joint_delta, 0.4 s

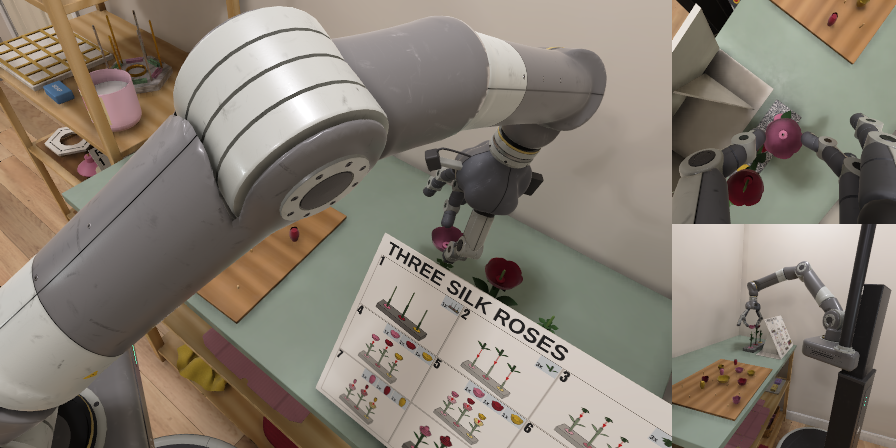R joints 13 42 29 76 -37 89 -72, 659 87 207, -17 13 -98, 51 86 2, 47, tips 0 -37 175, 30 95 177, 0 33 178, -30 95 176. Torso joints 766. Camera 268 -271 764, 31 60 -74, 91 -42 3

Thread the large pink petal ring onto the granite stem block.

R502504497497497499496485t500508498i500500499m500487497r500500500
